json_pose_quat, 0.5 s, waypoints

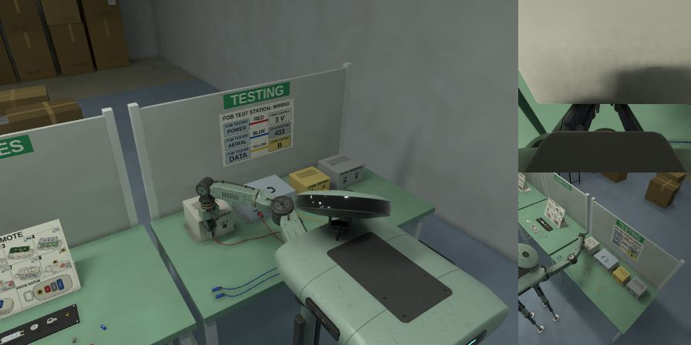R 851 113 864, -5 0 -100, 1 -100 0, 12. Base. Camera -445 599 1966, 75 -43 -50, -51 -86 -2
{"arm": {"position": [0.851, 0.113, 0.864], "rotation": [0.001, 1.000, 0.003, -0.026], "gripper": 0.012}, "base": [0.000, 0.000, 0.000]}

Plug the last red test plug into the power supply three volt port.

{"arm": {"position": [0.852, 0.113, 0.864], "rotation": [0.000, 1.000, 0.005, -0.026], "gripper": 0.000}}
